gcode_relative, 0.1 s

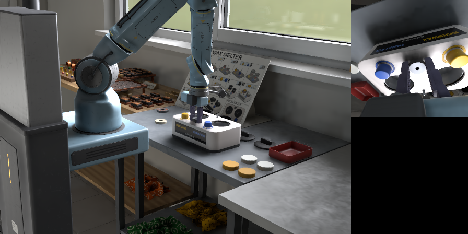R 403 -95 95, 0 0 -100, 3 100 0, 26. Base. Camera -598 -1191 556, 61 74 -29, 78 -63 2

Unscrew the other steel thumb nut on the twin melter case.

G91 G1 X-1.7 Y-0.7 Z-0.3 A0.3 B0.1 C-5.5 S40.3
